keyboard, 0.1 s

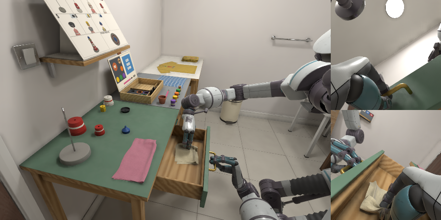R 146 641 749, -5 96 -27, -22 -27 -94, 0, tips 21 47 153, 30 67 155, 6 67 154. L 261 641 637, -96 -18 22, -17 98 5, 0, tips 22 -52 153, 30 -64 154, 7 -60 154. Base. Camera 1359, 2 49 87, 100 -3 0

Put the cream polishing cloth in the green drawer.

R> z31 thumb 0 -5 1 index 0 5 0 middle 0 4 0
